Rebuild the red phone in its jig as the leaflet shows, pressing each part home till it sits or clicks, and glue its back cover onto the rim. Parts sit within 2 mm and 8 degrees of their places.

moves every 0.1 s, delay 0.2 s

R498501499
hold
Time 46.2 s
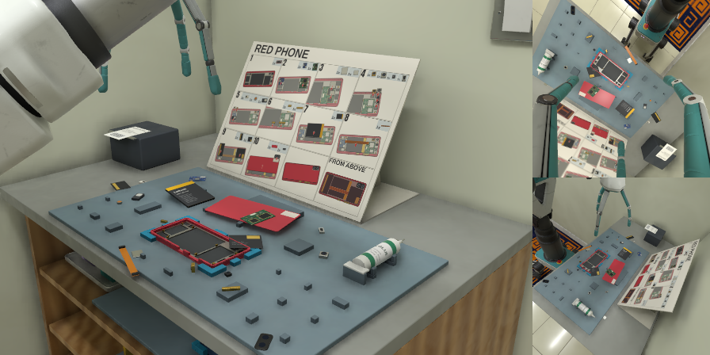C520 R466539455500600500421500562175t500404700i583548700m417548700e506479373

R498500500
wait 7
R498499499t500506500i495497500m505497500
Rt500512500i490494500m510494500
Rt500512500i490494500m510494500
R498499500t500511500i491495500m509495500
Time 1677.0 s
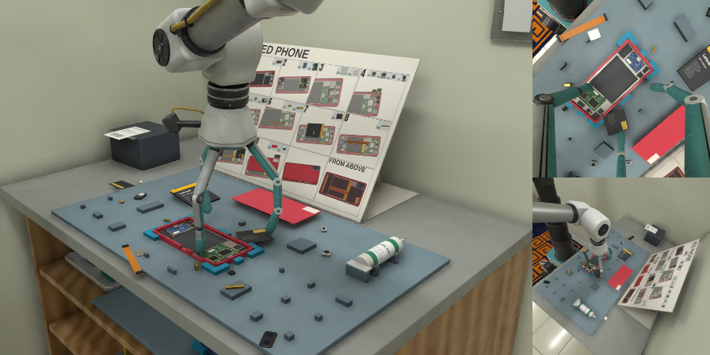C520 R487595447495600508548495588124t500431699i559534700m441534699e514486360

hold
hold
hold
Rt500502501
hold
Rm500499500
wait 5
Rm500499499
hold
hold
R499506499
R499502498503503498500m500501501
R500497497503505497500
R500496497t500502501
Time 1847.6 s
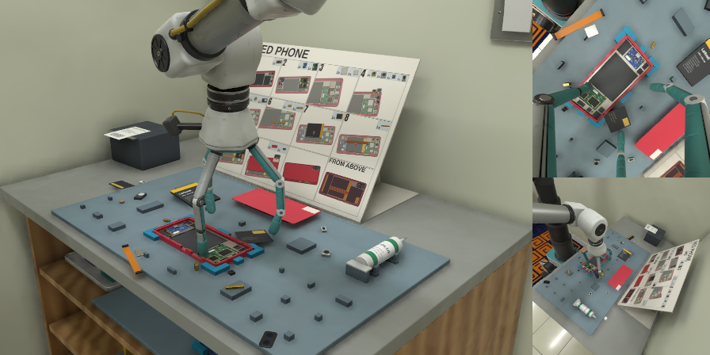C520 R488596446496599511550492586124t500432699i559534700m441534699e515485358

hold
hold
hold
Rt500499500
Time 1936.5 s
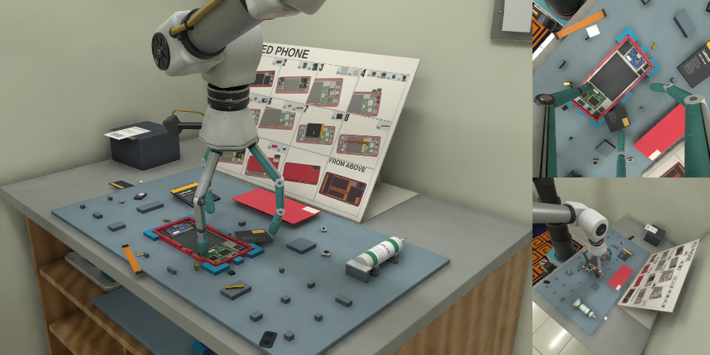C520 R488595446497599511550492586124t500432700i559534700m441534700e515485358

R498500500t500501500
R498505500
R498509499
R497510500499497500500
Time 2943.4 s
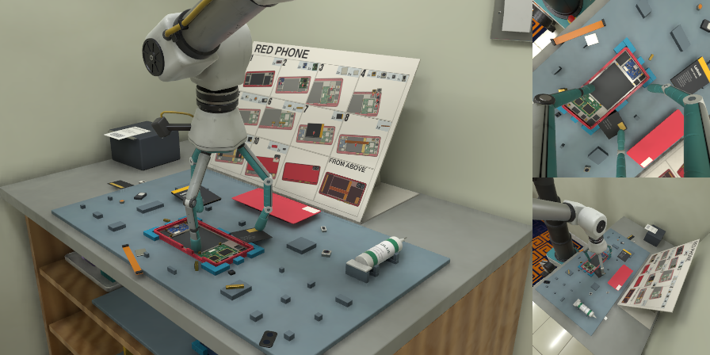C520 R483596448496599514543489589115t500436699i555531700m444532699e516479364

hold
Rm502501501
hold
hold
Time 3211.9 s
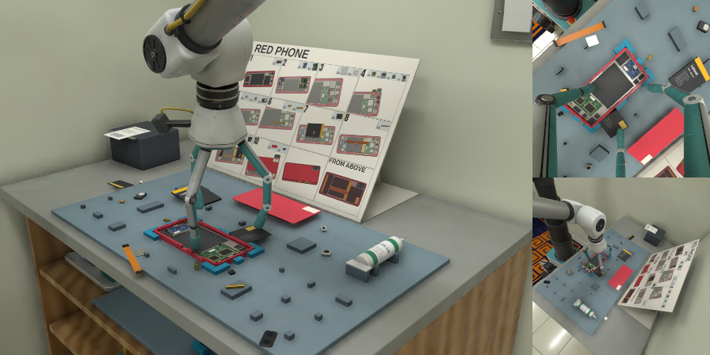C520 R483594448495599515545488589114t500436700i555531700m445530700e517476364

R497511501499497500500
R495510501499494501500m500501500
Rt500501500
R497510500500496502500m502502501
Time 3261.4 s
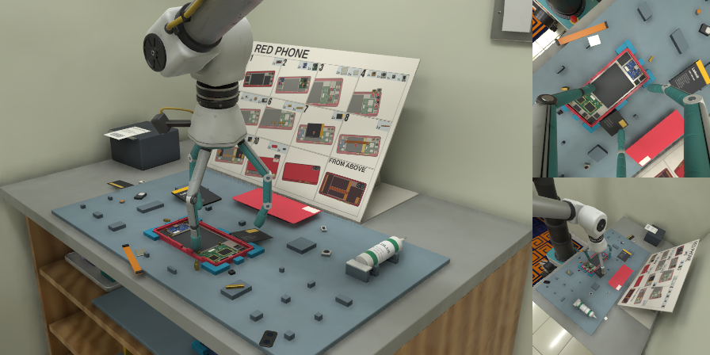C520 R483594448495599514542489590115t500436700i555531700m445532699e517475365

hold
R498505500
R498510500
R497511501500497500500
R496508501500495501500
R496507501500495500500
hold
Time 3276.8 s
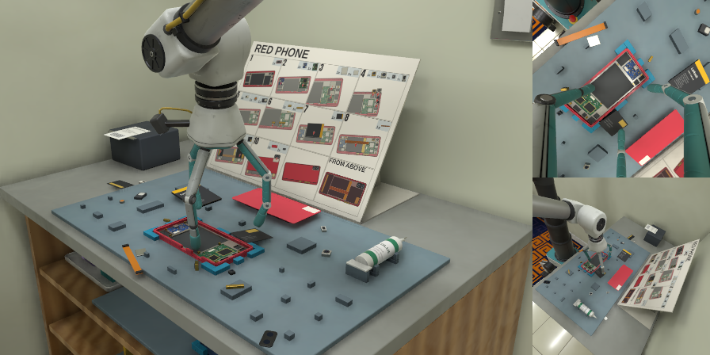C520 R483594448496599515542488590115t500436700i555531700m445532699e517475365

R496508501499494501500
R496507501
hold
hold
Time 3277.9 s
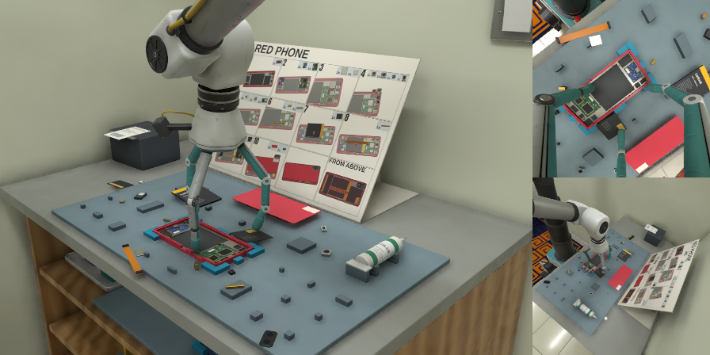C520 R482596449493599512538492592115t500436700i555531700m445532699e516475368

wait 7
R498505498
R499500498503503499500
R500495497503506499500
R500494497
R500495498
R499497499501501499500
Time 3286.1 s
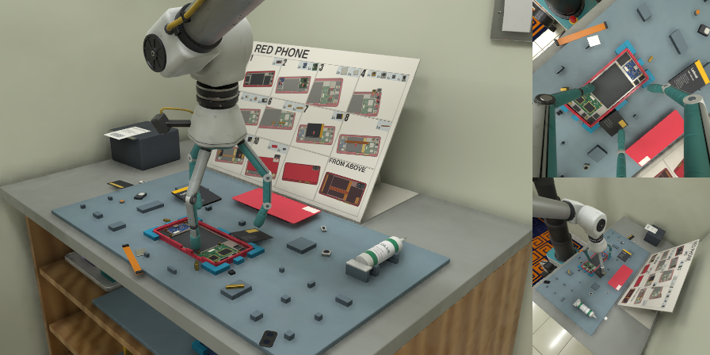C520 R483594448495599515542489590115t500436699i555531700m445532699e517475365

R496507501500495500500
hold
hold
hold
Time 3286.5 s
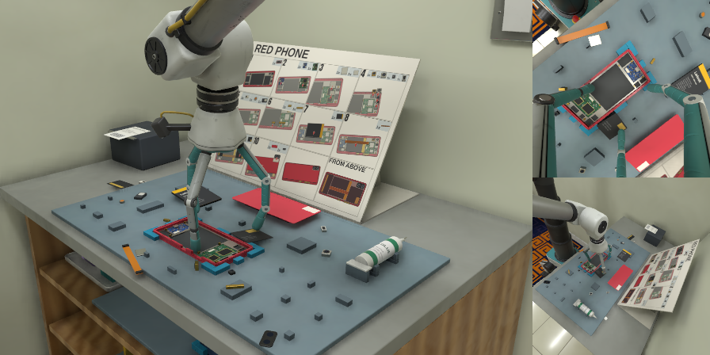C520 R482596449494599513538491592115t500436699i555531700m445532699e517475368

Rt500501501
hold
hold
Rt500501501
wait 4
Rt500501501
hold
hold
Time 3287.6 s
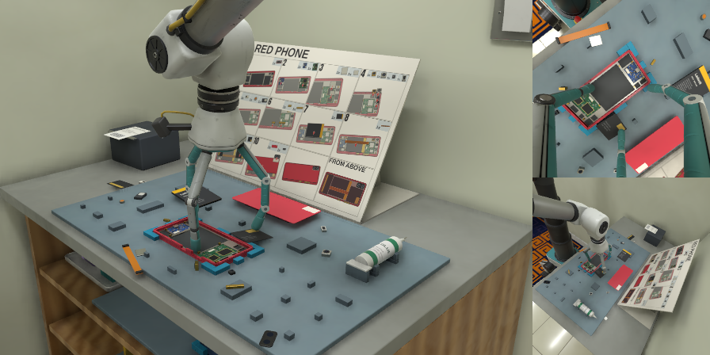C520 R482596449493599512538491592115t500436699i555531700m445532699e517474368

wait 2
R499505499t500500501
R500500498502503499500
R501495497503506498500
R501494497
hold
Rt500500499
hold
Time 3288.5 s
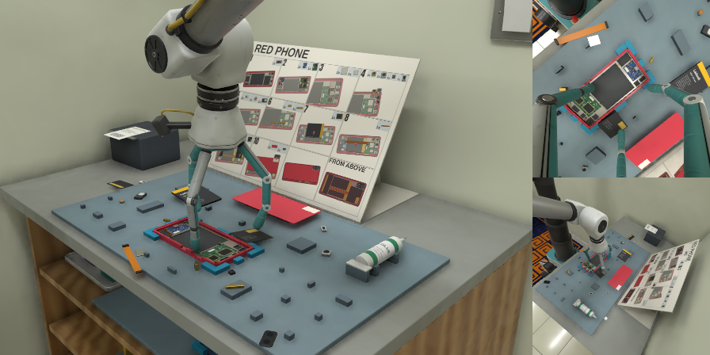C520 R483595449495599514542490590115t500436700i555531700m445532699e517475366

hold
hold
R498505499
R498510500
R497511501499497500500
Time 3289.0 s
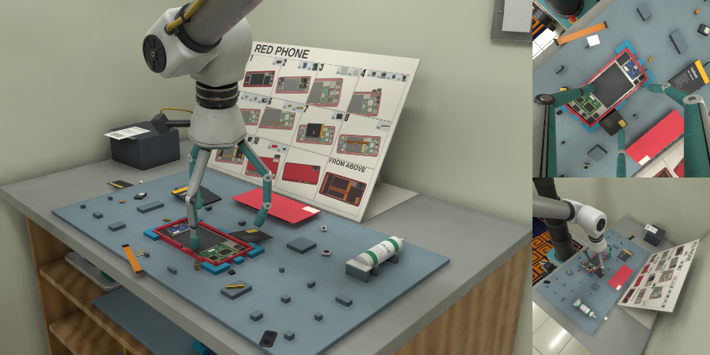C520 R483594448495599515542488590115t500436699i555531700m445532699e517475365

R496508501499495501500
R496507501500495501500
hold
Rt500500501
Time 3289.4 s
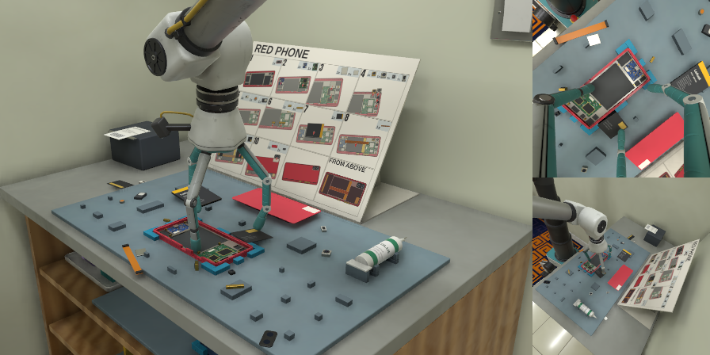C520 R483596449495599513540490591115t500436699i555531700m445532699e517475367

hold
hold
hold
R498506499502500499500t500500501
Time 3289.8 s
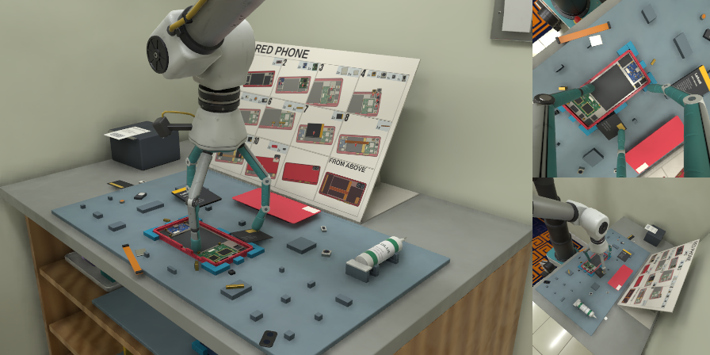C520 R482596449493599512538491592115t500436699i555531700m445532699e517475368

hold
hold
hold
hold
Rt500500501
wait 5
R498505499
R499500498503503498500
R500495497503506498500
R500494497503506498500
hold
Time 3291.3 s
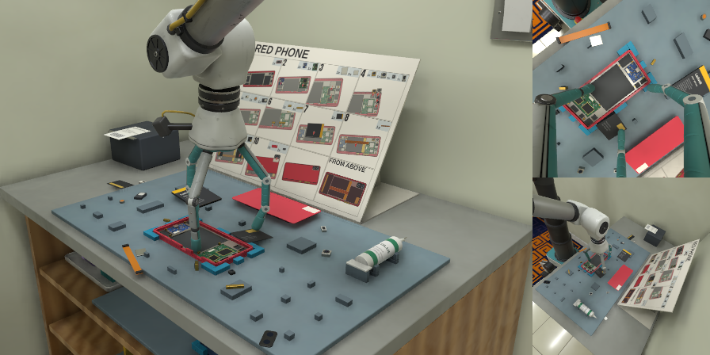C520 R482596449493599512538492592115t500436700i555531700m445532699e516475368

Rt500500499
hold
hold
hold
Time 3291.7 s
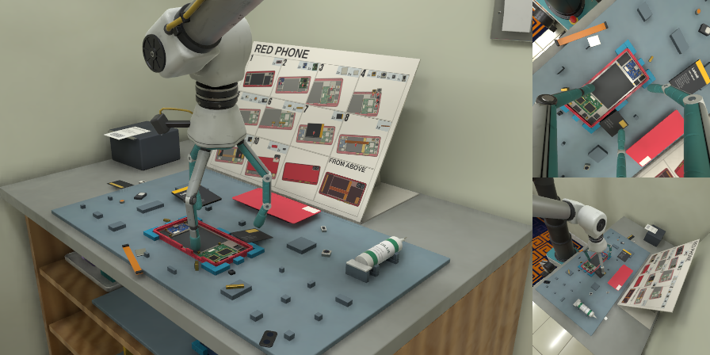C520 R483594448495599514543489590115t500436700i555531700m445532699e517475365

R499505500
R498509500
R497511501499497500500
R496508501499494501500
R496507501
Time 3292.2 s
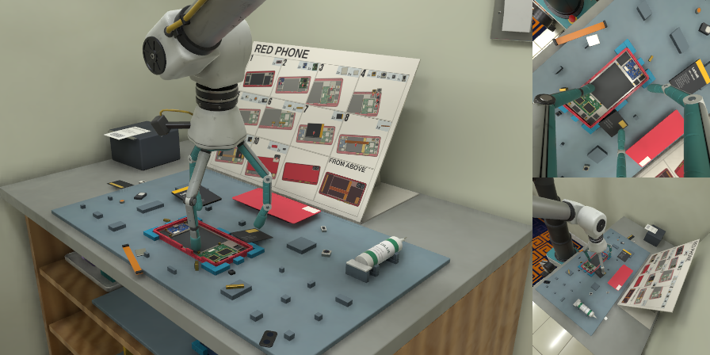C520 R483595449495599515543489590115t500436699i555531700m445532699e517476365

hold
Rt500500501
hold
hold
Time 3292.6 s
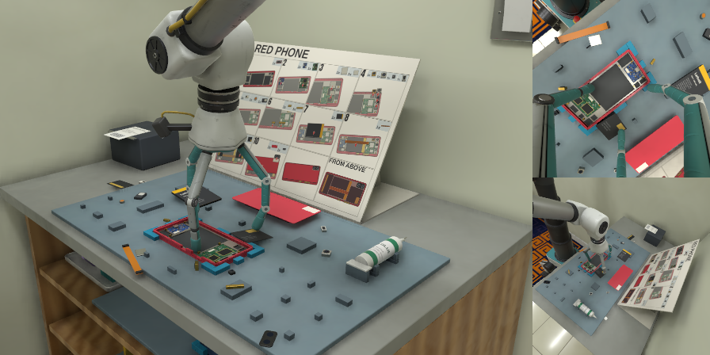C520 R482596449493599512538491592115t500436699i555531700m445532699e516475367

hold
hold
hold
hold
Rt500499501
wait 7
R498505498
R499500497503503499500
R500495497503506498500e502497492
R500494497e502497492
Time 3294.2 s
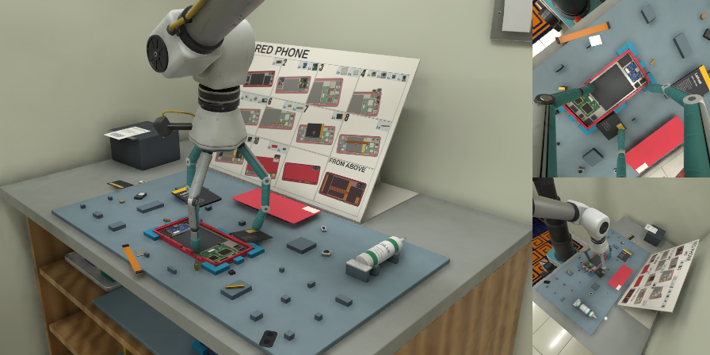C520 R482596449493599512538492592115t500436700i555531700m445532699e516475368

hold
hold
Rt500501499
hold
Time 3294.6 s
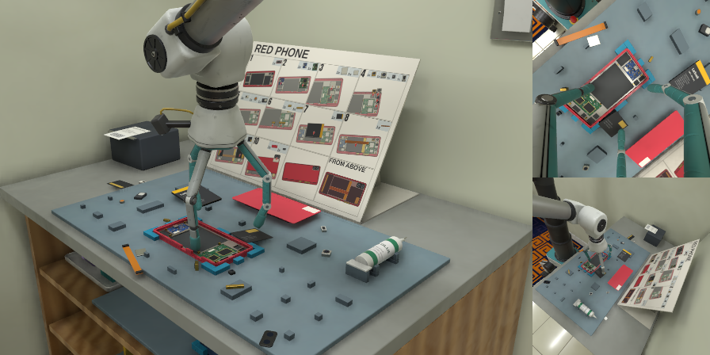C520 R483594448495599514542489590115t500435700i555531700m445532699e517474365

hold
R499505500
R499509500
R497511500499497500500
R496508501499494501500
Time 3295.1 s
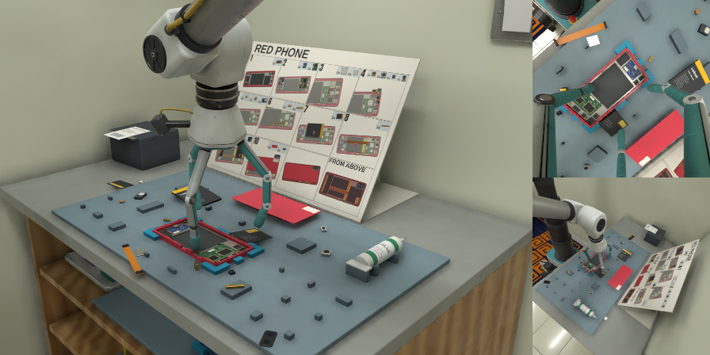C520 R483595449495599515542489590115t500436699i555531700m445532699e517475365

hold
Rt500499501
hold
R498505499
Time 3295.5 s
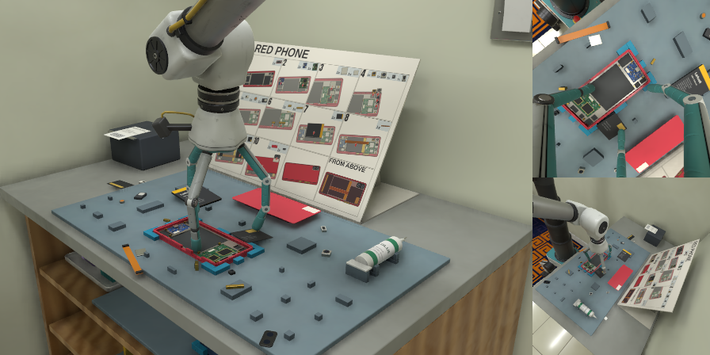C520 R482596449493599512538491592114t500436699i555531700m445532699e517475368

Rt500499501
hold
hold
hold
Rt500498501
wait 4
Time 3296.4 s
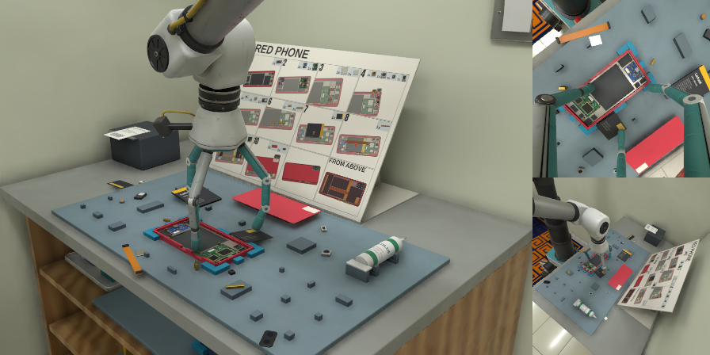C520 R482596449493599512538492592115t500436700i555531700m445532699e517474368

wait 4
R498505498
R499500497503503498500t500498500
R500495497503506498500
R500494497
Rt500500499
Rt500501500
hold
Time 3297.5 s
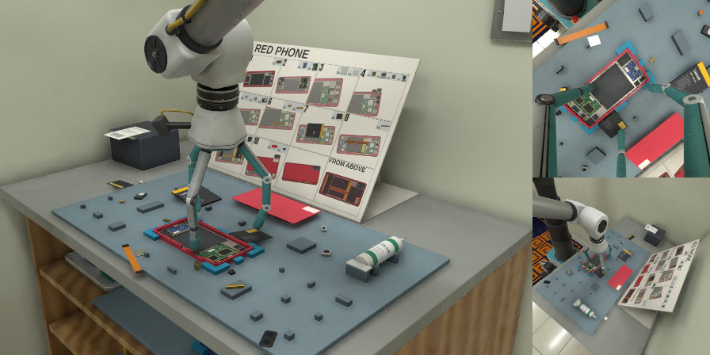C520 R483595449495599514542490590116t500434700i555531700m445532699e517475366

Rt500501500
hold
R499503499
R499508499
R498510500500499500500
R496509501500496500500
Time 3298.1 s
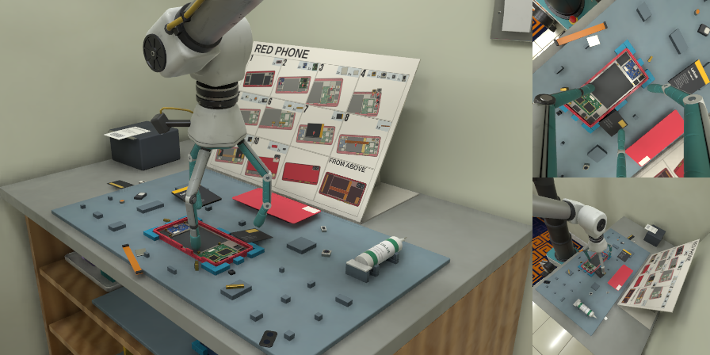C520 R483594449495599515542489590115t500436699i555531700m445532699e517475365

R496507501500494500500
hold
Rt500500501
hold
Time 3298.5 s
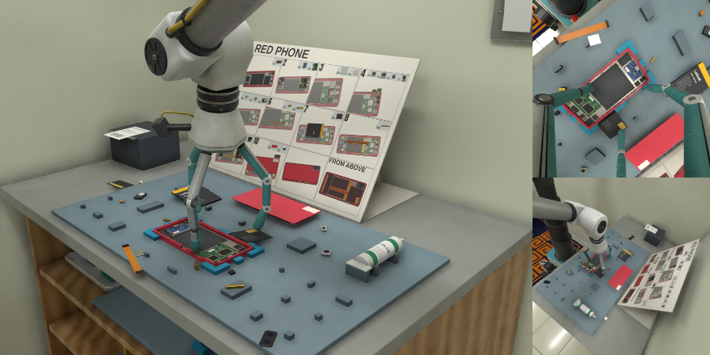C520 R483596449494599513539490591115t500436699i555531700m445532699e517475367

hold
R498506499
Rt500500501
hold
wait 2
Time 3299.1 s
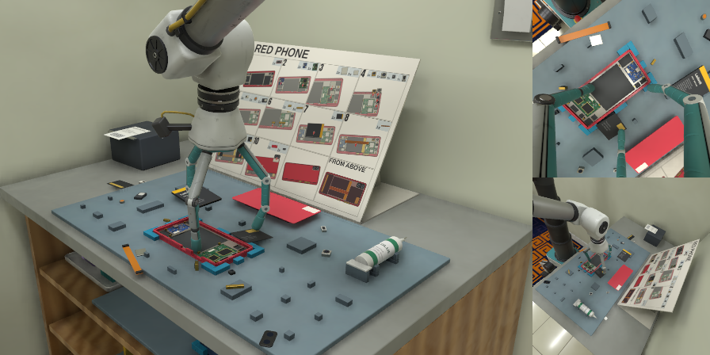C520 R482596449493599512537491592115t500436699i555531700m445532699e517475368

Rt500500501
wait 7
R499503499502502499500
R500497498503505499500
R501494498503506498500
hold
R499496498
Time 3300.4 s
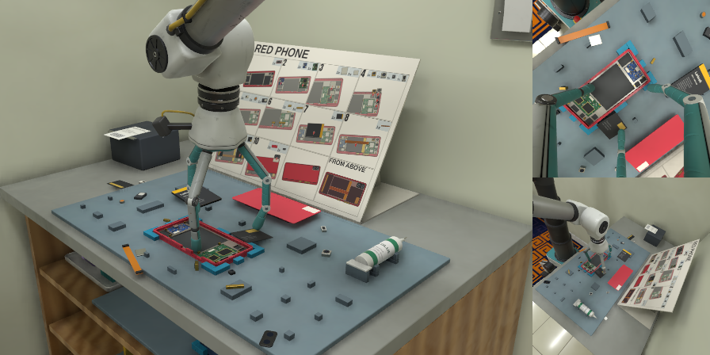C520 R483595449494599513540491591115t500436700i555531700m445532699e517475367

R498499499501501500500t500500499
hold
hold
R498505500e499500507
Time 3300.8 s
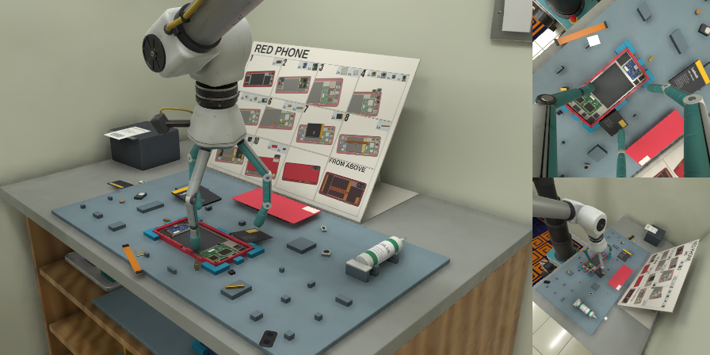C520 R483594448495599515542489590115t500436700i555531700m445532699e517475365

R498509500
R497510501499497500500
R496508501499494500500
hold
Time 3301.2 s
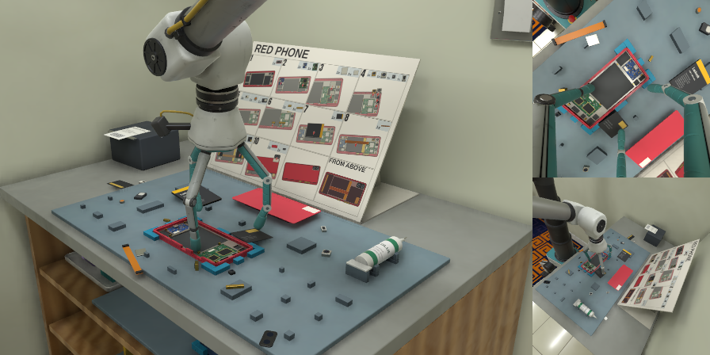C520 R483595449495599515543489590115t500436699i555531700m445532699e517475365

hold
R498506499501499500500t500500501
hold
hold
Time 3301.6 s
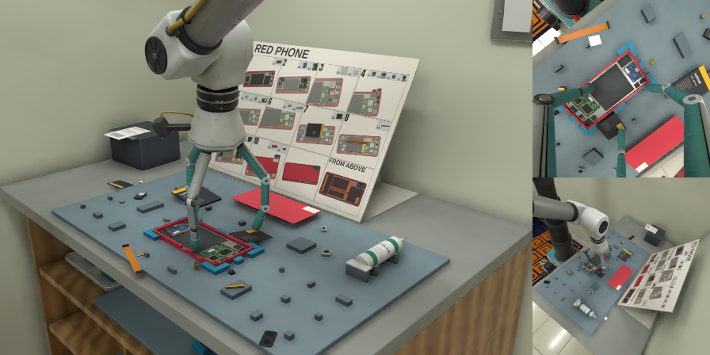C520 R482596449494599512538491592115t500436699i555531700m445532699e517475368

hold
Rt500499501
hold
hold
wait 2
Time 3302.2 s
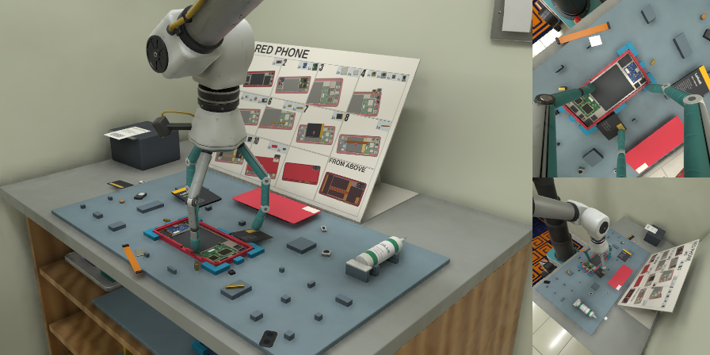C520 R482596449493599512538492592115t500436700i555531700m445532699e517474368

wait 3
Rt500499501
hold
Rt500498501
R499505498
R500500497503503498500
R501495497503505498500
R501494497503505498500t500498500
Rt500500499
Rt500501499
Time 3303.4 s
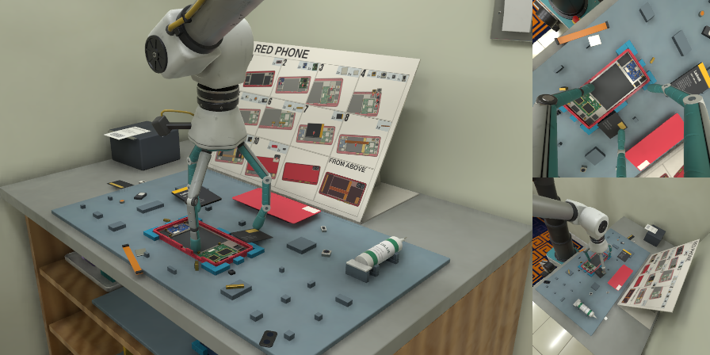C520 R483595449495599513541490591116t500435701i555531700m445532699e517475367

hold
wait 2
R498505499
R498510499
R497511500499497500500
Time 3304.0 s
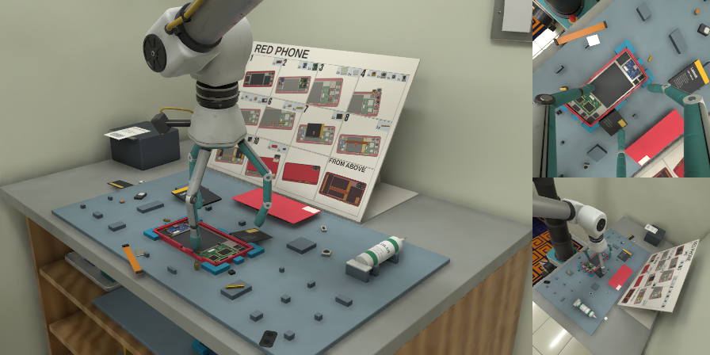C520 R483594449495599515542488590115t500436700i555531700m445532699e517475365

R496508501499495501500
R496507501500495501500
hold
hold
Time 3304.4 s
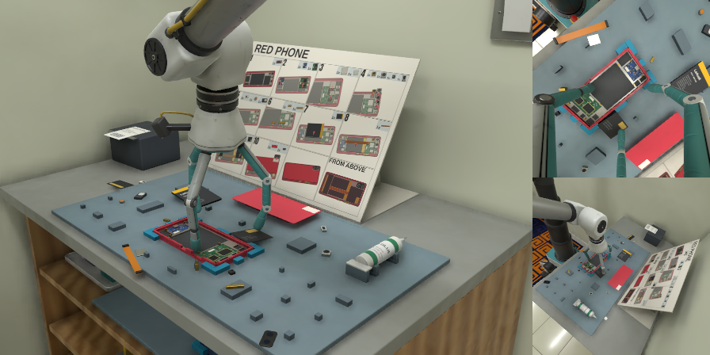C520 R483596449494599513540490591115t500436699i555531700m445532699e517475367

Rt500501501
hold
hold
R498506499502500499500
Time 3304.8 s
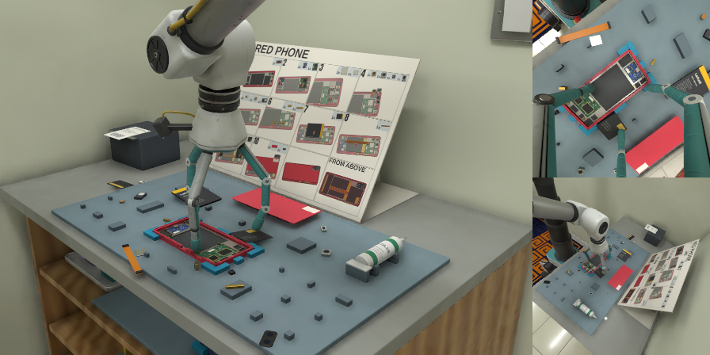C520 R482596449493599512538491592115t500436699i555531700m445532699e517475368

hold
hold
hold
Rt500500501
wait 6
R498505499
R499500498503503498500
R500495497503506498500
R500494497503506498500
R500495498
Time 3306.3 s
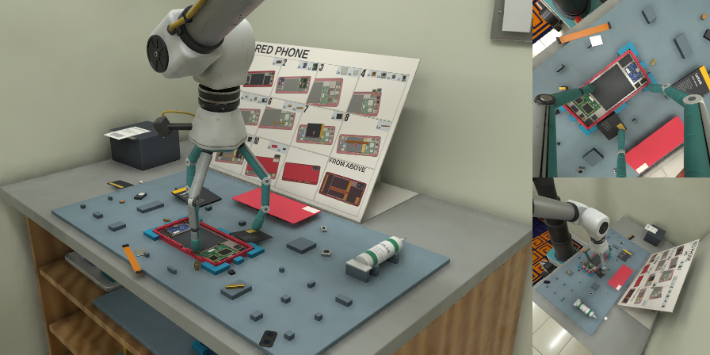C520 R482596449493599512538492592115t500436700i555531700m445532699e517475368

hold
Rt500500499
hold
hold
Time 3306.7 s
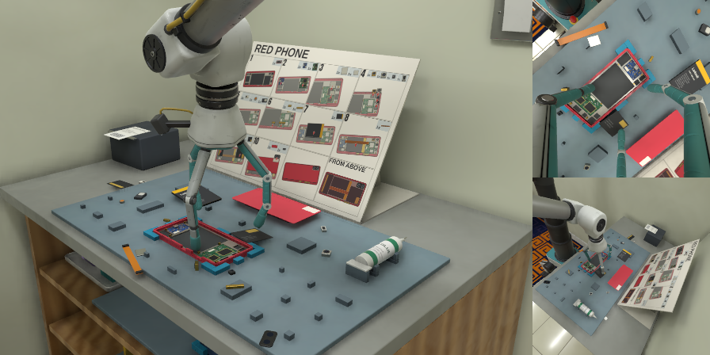C520 R483594448495599514542489590115t500436700i555531700m445532699e517475365

R498505500
R498509500e499501508
R497511501499497500500e499501510
R496508501499494501500
hold
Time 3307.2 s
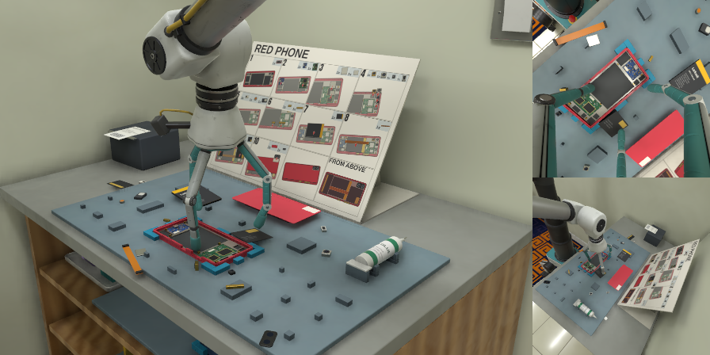C520 R483595448495599515543489590115t500436699i555531700m445532699e517476365

Rt500500501
hold
hold
Rt500499501
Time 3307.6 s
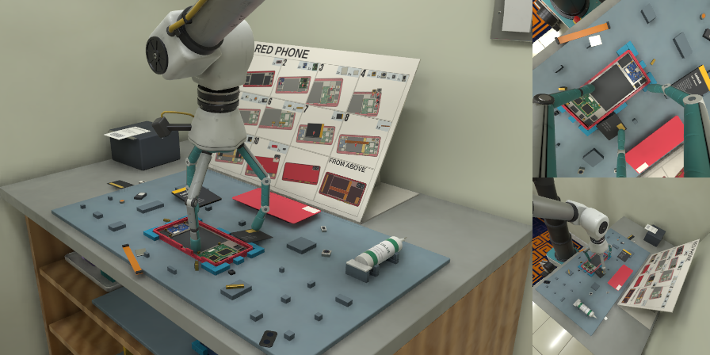C520 R482596449493599512538491592115t500436699i555531700m445532699e517475368

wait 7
Rt500498501
hold
hold
hold
hold
R498505499
R500500498503503498500
R501495497503505498500t500498500
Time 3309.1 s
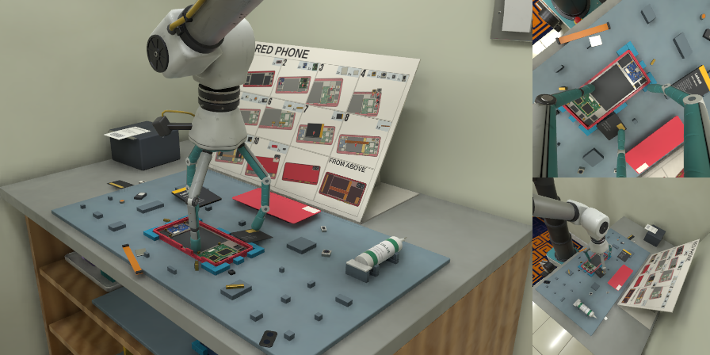C520 R482596449493599512538492592115t500436700i555531700m445532699e517474368

R501494497503505498500
hold
Rt500501499
hold
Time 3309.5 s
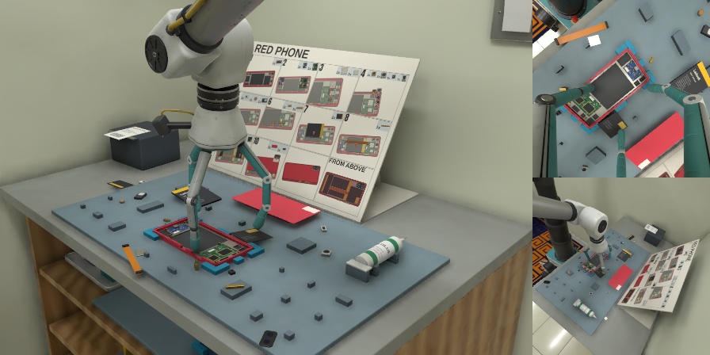C520 R483595449495599514541490590116t500434700i555531700m445532699e517474366

Rt500501500
hold
R498503499
R498508499
R497510500499499500500
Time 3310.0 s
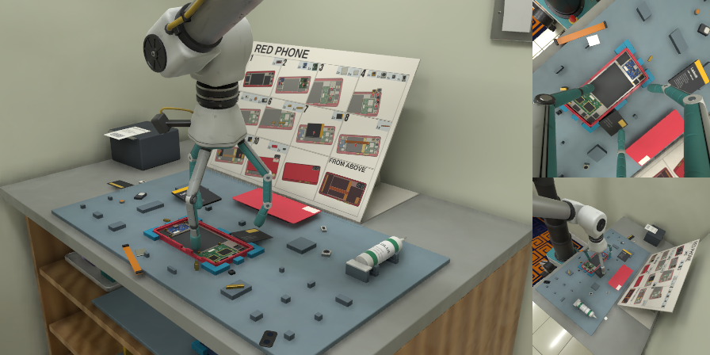C520 R483594449495599515542489590115t500435700i555531700m445532699e517475365

R496509501499496501500
R496507501499495501500
hold
R497506500501498500500
